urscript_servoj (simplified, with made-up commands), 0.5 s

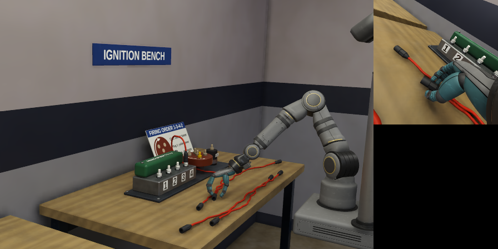R joints 39 32 57 122 -17 -2 5, 482 184 21, 0 33 -94, 93 36 12, 25, tips 13 21 104, 18 58 105, 3 60 105. Torso joints 525. Base. Camera -188 1631 556, 48 -86 -16, -87 -50 3
servoj([0.6781, 0.5504, 0.9882, 2.1363, -0.2923, -0.0284, 0.0789])
rq_move(176)
set_thumb([0.013, 0.021, 0.104])
set_index([0.018, 0.058, 0.105])
set_middle([0.003, 0.060, 0.105])
set_torso([0.525])
set_base([0.000, 0.000, 0.0000])

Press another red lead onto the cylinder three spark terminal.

servoj([0.6628, 0.5608, 0.9665, 2.1418, -0.2947, -0.0456, 0.0733])
rq_move(173)
set_thumb([0.013, 0.020, 0.104])
set_index([0.018, 0.059, 0.105])
set_middle([0.003, 0.059, 0.105])
set_base([0.000, 0.000, 0.0001])
